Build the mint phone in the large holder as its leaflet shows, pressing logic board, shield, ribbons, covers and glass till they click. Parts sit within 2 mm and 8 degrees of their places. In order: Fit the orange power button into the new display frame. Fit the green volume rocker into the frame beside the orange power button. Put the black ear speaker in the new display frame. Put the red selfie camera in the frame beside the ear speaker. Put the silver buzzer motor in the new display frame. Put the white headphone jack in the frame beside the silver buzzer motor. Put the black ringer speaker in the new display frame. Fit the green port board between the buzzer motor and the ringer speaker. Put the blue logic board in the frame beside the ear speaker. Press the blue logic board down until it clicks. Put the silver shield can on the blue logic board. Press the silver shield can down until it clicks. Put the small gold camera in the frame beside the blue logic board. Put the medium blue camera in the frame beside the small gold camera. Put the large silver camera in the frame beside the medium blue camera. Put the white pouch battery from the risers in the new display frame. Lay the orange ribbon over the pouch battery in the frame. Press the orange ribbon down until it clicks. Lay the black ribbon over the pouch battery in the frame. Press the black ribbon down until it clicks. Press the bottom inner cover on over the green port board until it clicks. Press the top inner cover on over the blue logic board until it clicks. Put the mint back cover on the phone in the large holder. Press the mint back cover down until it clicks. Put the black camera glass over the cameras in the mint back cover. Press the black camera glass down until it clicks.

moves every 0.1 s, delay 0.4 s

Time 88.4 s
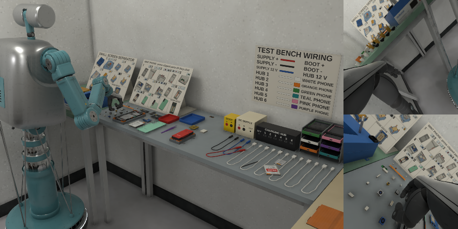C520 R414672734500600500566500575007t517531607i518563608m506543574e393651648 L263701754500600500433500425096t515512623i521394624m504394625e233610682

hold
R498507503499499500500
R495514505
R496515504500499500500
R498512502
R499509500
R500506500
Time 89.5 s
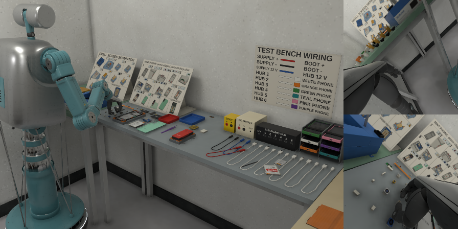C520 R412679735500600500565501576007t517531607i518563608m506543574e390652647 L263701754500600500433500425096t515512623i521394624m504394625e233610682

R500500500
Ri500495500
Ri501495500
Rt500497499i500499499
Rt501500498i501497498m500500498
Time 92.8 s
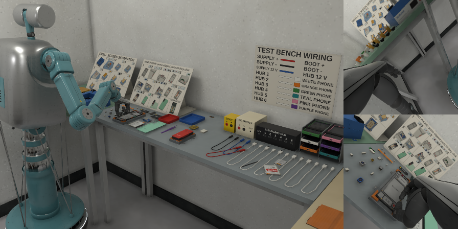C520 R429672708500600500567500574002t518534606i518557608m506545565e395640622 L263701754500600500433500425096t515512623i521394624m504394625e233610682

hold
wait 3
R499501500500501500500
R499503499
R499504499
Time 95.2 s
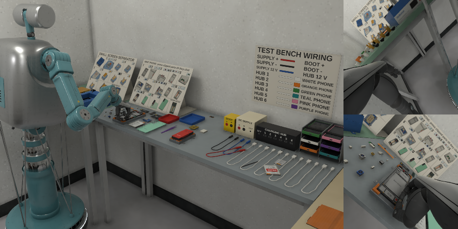C520 R429677707500600500568500574002t518534606i518557608m506545565e392640620 L263701754500600500433500425096t515512623i521394624m504394625e233610682

Rt500501500i500499500
Rt500499500i500501500
Rt500498500i500502500
hold
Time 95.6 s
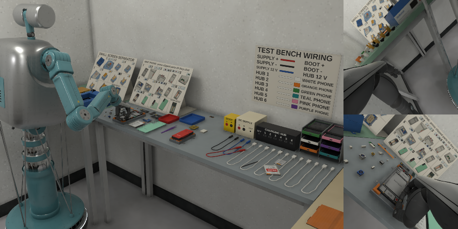C520 R429677707500600500568500574002t518534606i518557608m506545565e392640620 L263701754500600500433500425096t515512623i521394624m504394625e233610682

R500500500
Rt500499500
hold
hold
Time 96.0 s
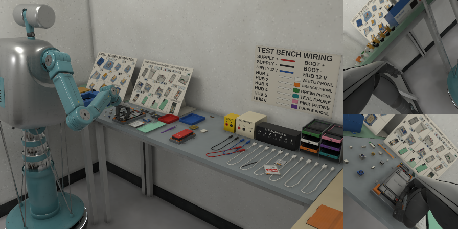C520 R429677707500600500568500574003t518533606i518558608m506545565e392640620 L263701754500600500433500425096t515512623i521394624m504394625e233610682

R501500501t500501500
hold
R501500501i499502500m500500502
Rt500501500m500499503
R500500500i500501500
R499499499m500500501
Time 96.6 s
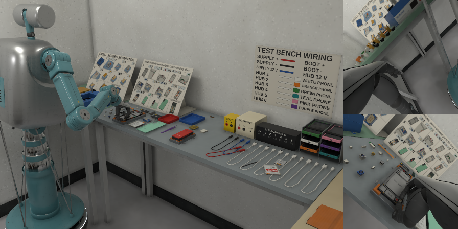C520 R429677707500600500568500574005t518532606i518559608m506545565e392640620 L263701754500600500433500425096t515512623i521394624m504394625e233610682

R499496499
R499491499m500500502
R500487500m500500504
R500484500m500500505
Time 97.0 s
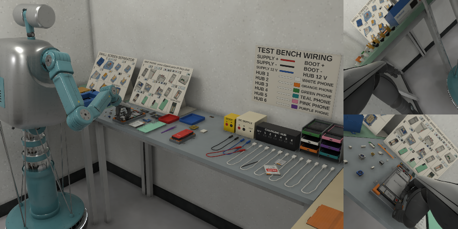C520 R429677707500600500568500574005t517533606i518561608m506544567e392640620 L263701754500600500433500425096t515512623i521394624m504394625e233610682

R500487500m500499503
R500491500m500500502
Rm500500502
hold
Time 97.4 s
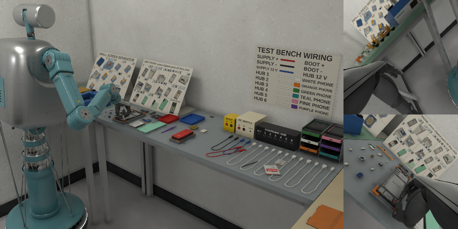C520 R429674707500600500568500574004t518533606i518561608m506544569e393639620 L263701754500600500433500425096t515512623i521394624m504394625e233610682

R500500500
hold
Rt500498500i500502499
R499503500500499500500
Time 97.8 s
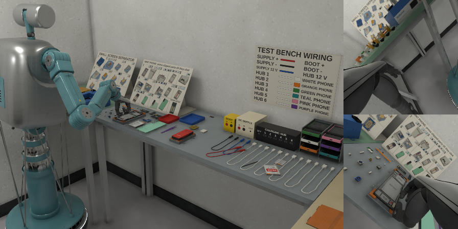C520 R429670707500600500568500574004t518533606i518561608m506543573e395639620 L263701754500600500433500425096t515512623i521394624m504394625e233610682

R499506500t500498500
R499508500500499500500
R500508500
R500505500
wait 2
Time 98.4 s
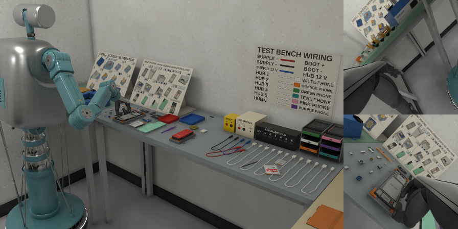C520 R429671707500600500567500574006t518531606i518563607m506543574e394639620 L263701754500600500433500425096t515512623i521394624m504394625e233610682

R500501500
R500502500
R500506500
R500509500
R500508500
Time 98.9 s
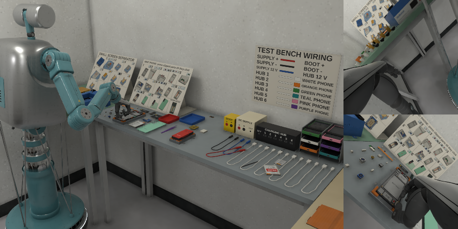C520 R429673707500600500567500575007t518531606i518563607m506543574e394639620 L263701754500600500433500425096t515512623i521394624m504394625e233610682

R500505500
R500503500
hold
hold
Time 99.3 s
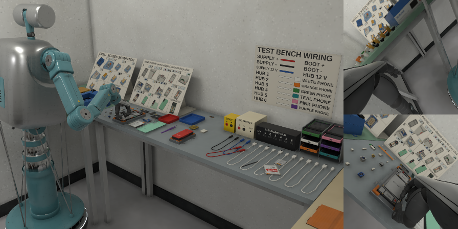C520 R429676707500600500567500575007t518531606i518563607m506543574e393640620 L263701754500600500433500425096t515512623i521394624m504394625e233610682

hold
Rt500505500i500496500
hold
Ri500496500
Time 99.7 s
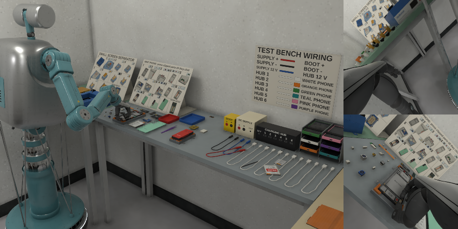C520 R429677707500600500567500575007t518531606i518563607m506543574e392640619 L263701754500600500433500425096t515512623i521394624m504394625e233610682

Ri500496500
Rt500501500i500496500
Rt500501500i500496500
Rt500502500i500495500
Rt500503500i501495500
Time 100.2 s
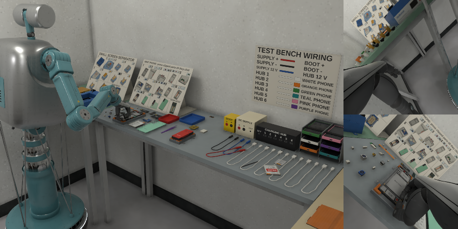C520 R429677707500600500567500575001t518536606i518559607m506543574e392640619 L263701754500600500433500425096t515512623i521394624m504394625e233610682

hold
Rt500504500
Rt500504500
Rt500504500
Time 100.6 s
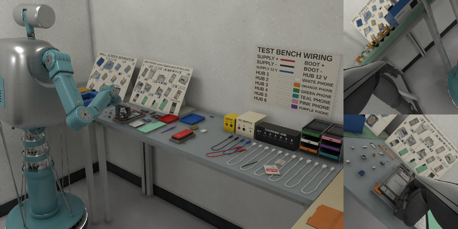C520 R429677707500600500567500575000t518537606i519554608m506543574e392640619 L263701754500600500433500425096t515512623i521394624m504394625e233610682

Rt500501499i500497499
Rt501503497i501495497m500500497
hold
Rt501503498i501497498
Rt500500499i500501499m500500501
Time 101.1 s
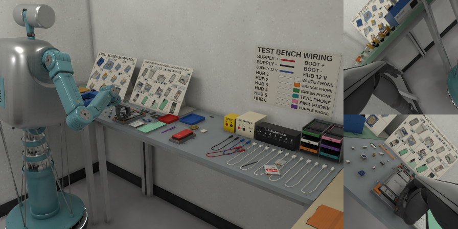C520 R429677707500600500567500575000t517540607i519552608m506543574e392640619 L263701754500600500433500425096t515512623i521394624m504394625e233610682

Rt500498500i499504500m500500503
Rt500497500i499506500
Ri499504501
hold
hold
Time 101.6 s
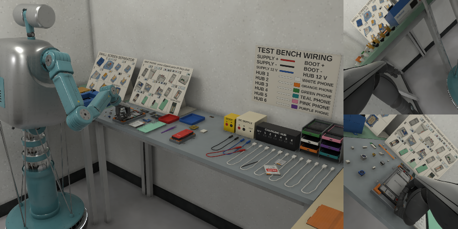C520 R429677707500600500567500575000t518540606i520551607m506543571e392640619 L263701754500600500433500425096t515512623i521394624m504394625e233610682

hold
R501500501
hold
R501500501
hold
R499500500
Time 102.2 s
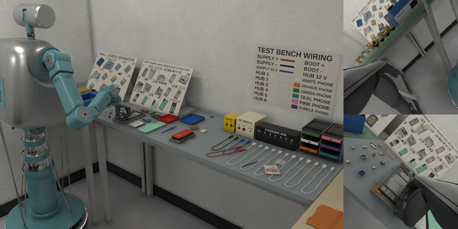C520 R429677707500600500567500575000t518537606i519557608m506544574e392640619 L263701754500600500433500425096t515512623i521394624m504394625e233610682

R499499499
R499495498
R499491499
R499487500
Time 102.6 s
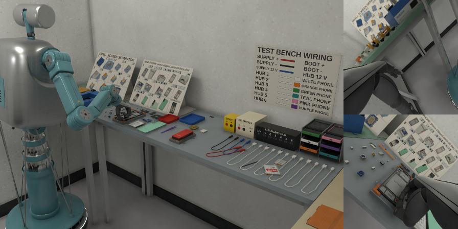C520 R429677707500600500567500575000t518537606i519557608m506544574e392640620 L263701754500600500433500425096t515512623i521394624m504394625e233610682

R500485500
R500487500
R500491500
hold
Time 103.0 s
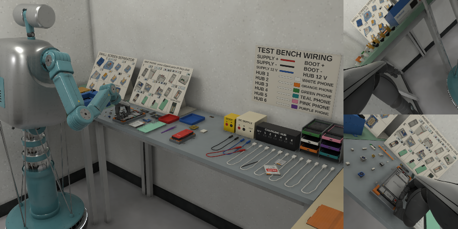C520 R428674707500600500566500575000t518537606i519557608m506544574e393639619 L263701754500600500433500425096t515512623i521394624m504394625e233610682

hold
hold
R499499508t500495501i499505500
R497499517t500493502i499507500
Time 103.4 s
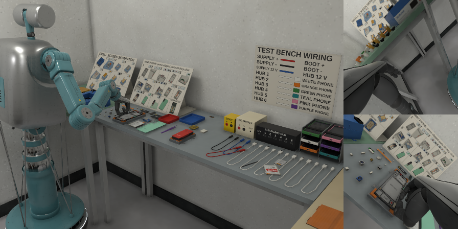C520 R428670707500600500567500575000t518537606i519557608m506544574e395638620 L263701754500600500433500425096t515512623i521394624m504394625e233610682

R494500529
R492501540t500497500
R491500549500501499500t500499499
R490500554
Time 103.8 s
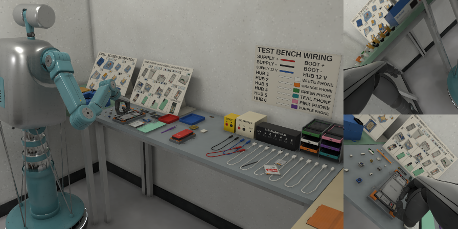C520 R428669708500600500567500575000t518536606i519557608m506544574e395639621 L263701754500600500433500425096t515512623i521394624m504394625e233610682

R490502550
R492504541
R494507526
R497508513
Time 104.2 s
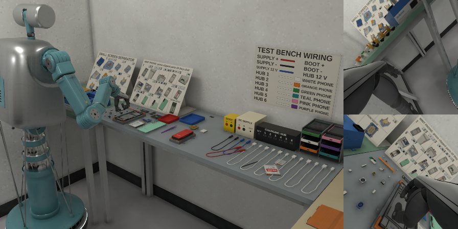C520 R425670727500600500567500574008t518531607i518564608m506544574e398646638 L263701754500600500433500425096t515512623i521394624m504394625e233610682

R499505505
hold
hold
hold
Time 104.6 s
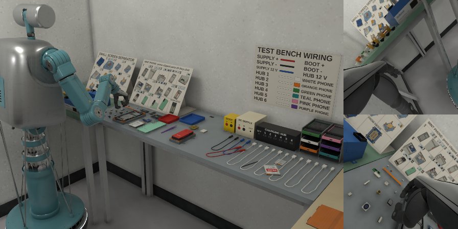C520 R422672742500600499567500574008t518531607i518564608m506544574e398650656 L263701754500600500433500425096t515512623i521394624m504394625e233610682

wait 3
R497507502
R494514504500499501500
R495515503
R498512501
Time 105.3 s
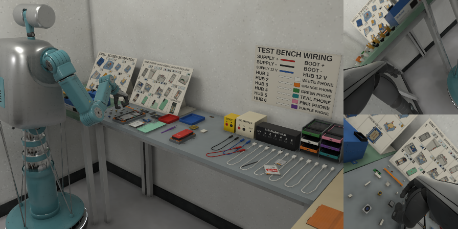C520 R422673742501600500567500574008t518531607i518564608m506544574e397650656 L263701754500600500433500425096t515512623i521394624m504394625e233610682

R500509500
R500506500
hold
hold
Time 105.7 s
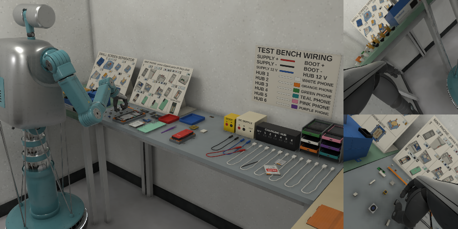C520 R420677743500600500567500575008t518531607i518564608m506544574e396651656 L263701754500600500433500425096t515512623i521394624m504394625e233610682

hold
Rt500505500i500495500
hold
Ri501494500
Ri501494500
Rt500498499i500498499
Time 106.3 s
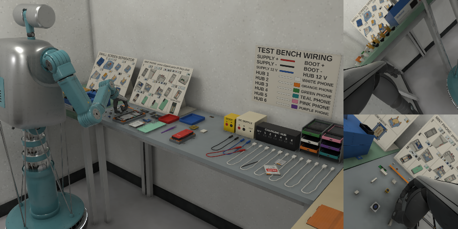C520 R420680743500600500567500575008t518531607i518564608m506544574e395651656 L263701754500600500433500425096t515512623i521394624m504394625e233610682

Rt500501498i500497497m500500498
Rt501502497m500500497
Rt501504498i501496498m500500497
Rm500500497
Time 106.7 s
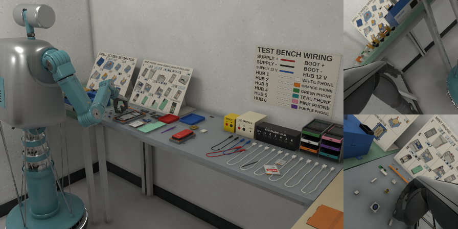C520 R420679744500600500567500575002t517534607i518559609m506543574e395651656 L263701754500600500433500425096t515512623i521394624m504394625e233610682

Rm500500497
Rm500500497
R500498500m500500497
R500495500
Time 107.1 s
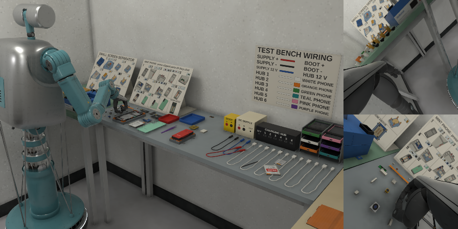C520 R420680743500600500567500575002t518534606i518558608m506544571e395651656 L263701754500600500433500425096t515512623i521394624m504394625e233610682

R500491500m500500497
R500488500
R500487500
R500488500
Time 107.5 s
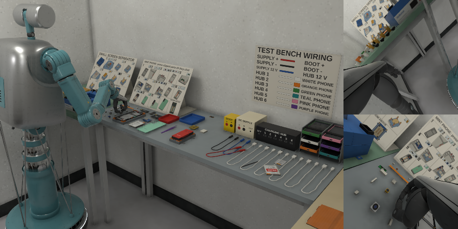C520 R420679743500600500567500575002t518533606i519558608m506544568e395651656 L263701754500600500433500425096t515512623i521394624m504394625e233610682

R500492500
hold
hold
R500500500
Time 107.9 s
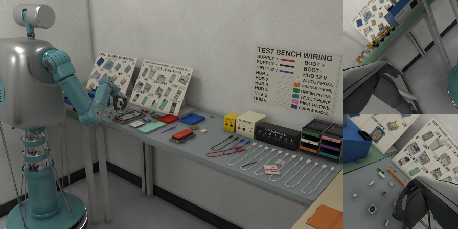C520 R420675743500600500567500575002t518533606i519558608m506544565e396651657 L263701754500600500433500425096t515512623i521394624m504394625e233610682

hold
R500498497
R499495490
R498495479
R498496466
R498498462
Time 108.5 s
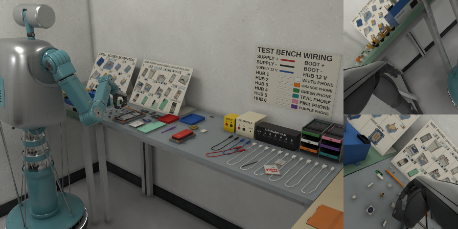C520 R420673743500600500566500575002t518533606i519558608m506544565e396650657 L263701754500600500433500425096t515512623i521394624m504394625e233610682

R498499466
R498502469
R498505466
R498508471
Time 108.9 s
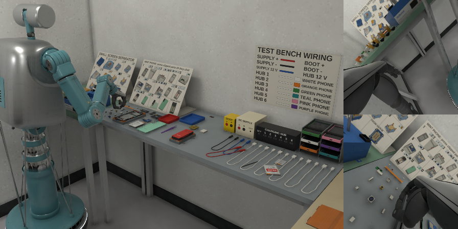C520 R419671735500600500566500575002t518533606i519558608m506544565e396650649 L263701754500600500433500425096t515512623i521394624m504394625e233610682

R499511484499500500500
R500510496
hold
R500501500
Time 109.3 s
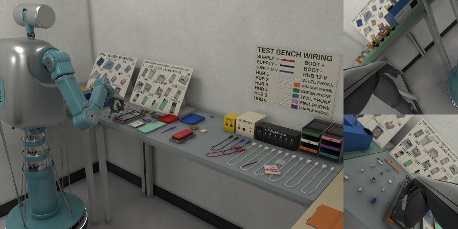C520 R418671720500600500566500575002t518533606i519558608m506544565e394646633 L263701754500600500433500425096t515512623i521394624m504394625e233610682

hold
hold
hold
hold
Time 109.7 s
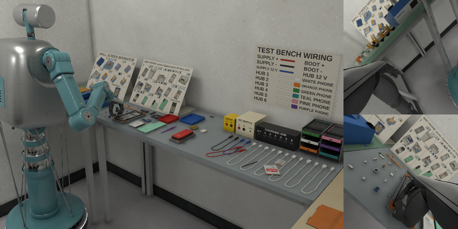C520 R418675716500600499566501575002t518533606i519558608m506544565e392645628 L263701754500600500433500425096t515512623i521394624m504394625e233610682

hold
R500502500500500501500
R501504500
R501505500501501501500
R500504500
R500503500500500500500
R501502500
R501501501
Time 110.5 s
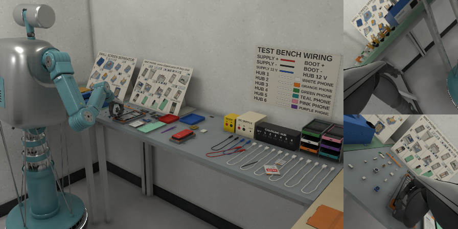C520 R418676716499600499566501575002t518533606i519558608m506544565e392645628 L263701754500600500433500425096t515512623i521394624m504394625e233610682

R499501501
R498501500
R498501499
R499501498
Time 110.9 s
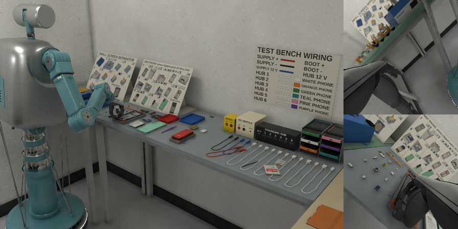C520 R418677716499600500567501574002t518533606i519558608m506544565e391645628 L263701754500600500433500425096t515512623i521394624m504394625e233610682

R501501498
R502501499
R502501501
hold
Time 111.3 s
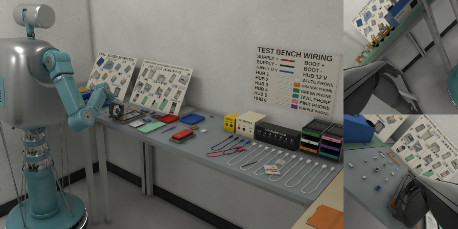C520 R418677716499600500567501574002t518533606i519558608m506544565e391645628 L263701754500600500433500425096t515512623i521394624m504394625e233610682

R499501501
hold
hold
hold
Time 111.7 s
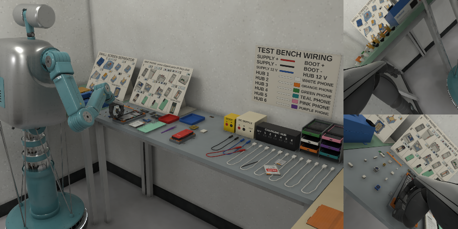C520 R418677716499600500567501574002t518533607i519558608m506544565e391645628 L263701754500600500433500425096t515512623i521394624m504394625e233610682

Rt500502499i500498500
Rt500501500i500499500
Rt500499500i500501500
Rt500498500i500502500
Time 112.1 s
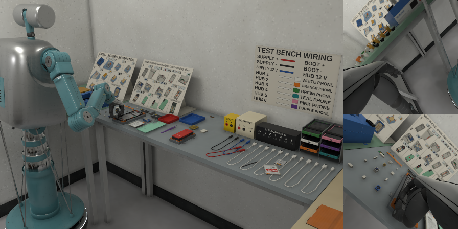C520 R418677716499600500567501574002t518533607i519558608m506544565e391645628 L263701754500600500433500425096t515512623i521394624m504394625e233610682

hold
Rt500499500
Rt500501500
Rt500501500i500502501
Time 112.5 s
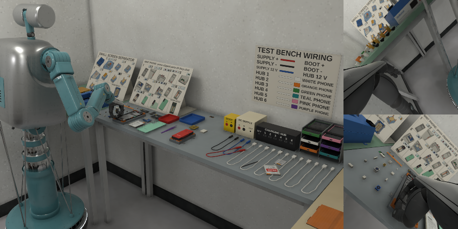C520 R418677716499600500567501574003t518533607i519558608m506544565e391645628 L263701754500600500433500425096t515512623i521394624m504394625e233610682

hold
hold
R501501501
R502501501i499501501
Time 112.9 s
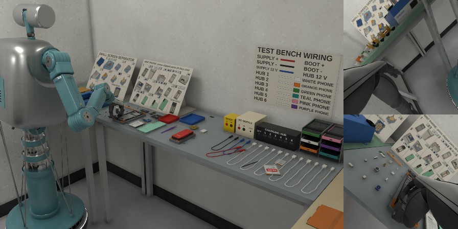C520 R418677716499600500567501574005t518531607i519559607m506544565e391645628 L263701754500600500433500425096t515512623i521394624m504394625e233610682

R501500501
hold
R500501499
R499500499
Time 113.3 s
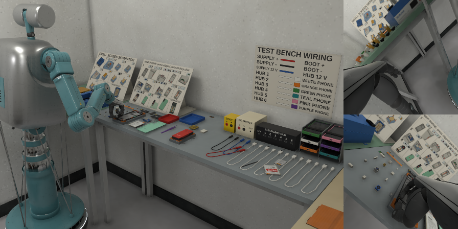C520 R418677716499600500567501574004t518532607i519560607m506544565e391645628 L263701754500600500433500425096t515512623i521394624m504394625e233610682

R499495499m500500502
R499491499m500500503
R500487500i500500499m500500503
R500485500m500500505
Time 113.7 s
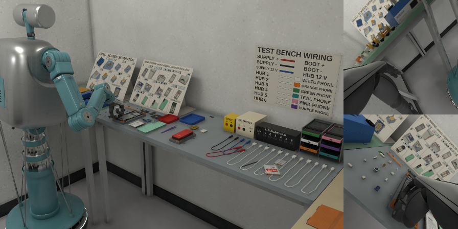C520 R419677716499600500567501574005t518532607i518561608m506544565e391645628 L263701754500600500433500425096t515512623i521394624m504394625e233610682

R500487500m500500505
R500491500m500500505
Rm500500502
Rm500500502
